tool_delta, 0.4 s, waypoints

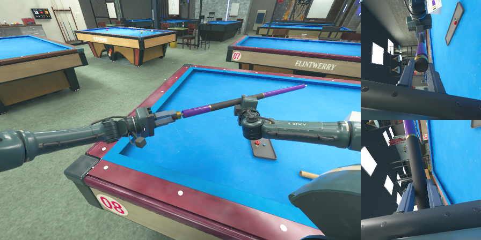R 270 315 575, 20 6 98, 2 100 -7, 25. L -29 309 448, 91 1 41, -12 96 24, 26. Base. Head -24 36. Camera 553, 0 59 81, 100 0 0

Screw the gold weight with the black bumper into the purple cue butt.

R498499498500499499476 L501500488500500500474 B500500500 E500500
